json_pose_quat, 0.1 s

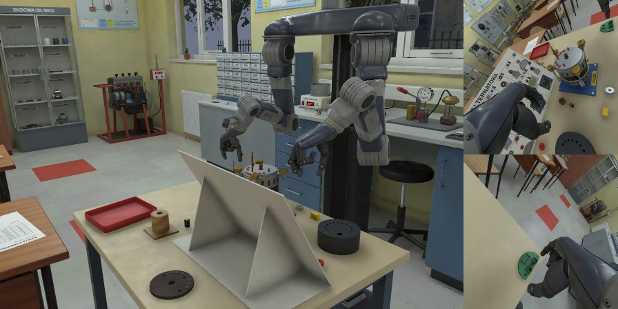R 300 -236 926, -12 5 -99, 19 -98 -7, 44, tips 15 6 125, 15 87 126, 6 44 74, -10 40 66, -22 39 60. L 403 271 1023, 0 1 -100, -70 71 1, 34, tips 16 -22 124, 24 -71 126, 6 -71 125, -10 -40 66, -21 -39 60. Base. Camera 1138 953 1360, -55 -79 -28, -81 58 -3
{"right": {"position": [0.300, -0.236, 0.926], "rotation": [0.031, -0.993, -0.096, 0.057], "gripper": 0.044, "thumb": [0.015, 0.006, 0.125], "index": [0.015, 0.087, 0.126], "middle": [0.006, 0.044, 0.074], "ring": [-0.010, 0.040, 0.066], "little": [-0.022, 0.039, 0.060]}, "left": {"position": [0.403, 0.271, 1.023], "rotation": [0.000, -0.381, 0.925, 0.004], "gripper": 0.034, "thumb": [0.016, -0.022, 0.124], "index": [0.024, -0.071, 0.126], "middle": [0.006, -0.071, 0.125], "ring": [-0.010, -0.040, 0.066], "little": [-0.021, -0.039, 0.060]}, "base": [0.000, 0.000, 0.000]}

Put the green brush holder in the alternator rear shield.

{"right": {"position": [0.288, -0.267, 0.900], "rotation": [0.007, -0.997, -0.031, 0.070], "ring": [-0.010, 0.040, 0.065], "little": [-0.021, 0.039, 0.060]}, "left": {"position": [0.404, 0.271, 1.023], "thumb": [0.015, -0.022, 0.124], "index": [0.024, -0.071, 0.125], "ring": [-0.010, -0.040, 0.065], "little": [-0.021, -0.039, 0.059]}}
